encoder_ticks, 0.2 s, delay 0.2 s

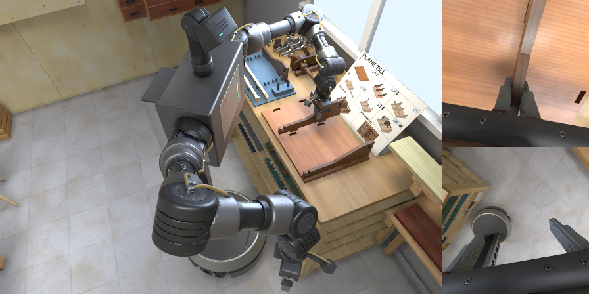R joints -28 133 17 121 -54 22 145, 420 -438 340, 0 0 -100, 0 -100 0, 110. L joints 83 54 -111 110 -67 -12 1, 431 373 96, -1 0 -100, -60 80 0, 14. Torso joints 891. Base. Camera 393 -713 1216, -25 56 -79, 95 30 -9
1724,3561,2239,3423,1430,2299,3701,110,2996,2664,790,3304,1289,1910,2064,14,891,0,0,2048

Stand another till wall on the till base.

1724,3561,2239,3423,1429,2299,3702,110,2973,2661,790,3287,1309,1897,2047,0,891,0,0,2048
